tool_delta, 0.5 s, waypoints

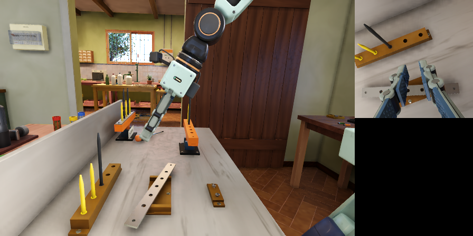R -68 142 467, -48 87 5, 9 0 100, 22. Base. Camera 293, 1 22 98, 100 -3 0

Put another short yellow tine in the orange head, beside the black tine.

R544392556505500493500 B500500500
